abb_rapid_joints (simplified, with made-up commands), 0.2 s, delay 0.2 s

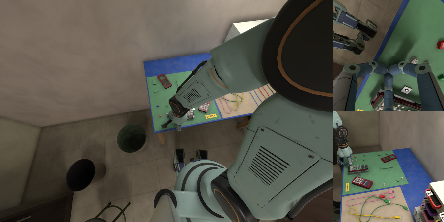R joints -32 13 140 -16 19 35, 239 165 5, 0 0 -100, 98 21 0, 7, tips 0 -12 132, 9 5 133, -11 6 133. Torso joints 217. Base. Camera 35 213 619, 41 2 -91, 5 -100 0
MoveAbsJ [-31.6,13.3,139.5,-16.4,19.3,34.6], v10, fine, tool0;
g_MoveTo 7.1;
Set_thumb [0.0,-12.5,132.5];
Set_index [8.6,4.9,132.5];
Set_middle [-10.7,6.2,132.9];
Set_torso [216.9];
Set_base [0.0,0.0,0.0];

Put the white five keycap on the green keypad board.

MoveAbsJ [-29.2,10.5,138.6,-9.2,22.8,21.4], v150, fine, tool0;
g_MoveTo 0.0;
Set_thumb [0.0,-8.5,130.0];
Set_index [3.6,2.0,128.9];
Set_middle [-4.7,2.7,129.0];
Set_base [-0.1,0.0,0.0];
